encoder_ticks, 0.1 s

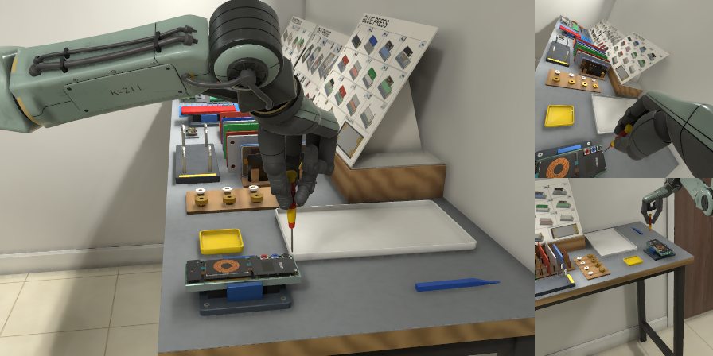R joints 35 22 80 39 -82 -59, 631 -216 147, 8 9 -99, 90 43 11, 1, tips 21 44 149, 31 66 151, 8 62 150, -14 51 70. Torso joints 824. Base. Camera 245 -787 425, 49 80 -35, 85 -52 0
2451,2301,2954,2488,1116,1379,1,21,44,149,31,66,151,8,62,150,-14,51,70,824,0,0,2048

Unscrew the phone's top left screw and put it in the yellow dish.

2423,2230,3062,2391,1211,1586,0,22,50,147,29,60,148,8,62,150,-14,51,70,824,0,0,2048
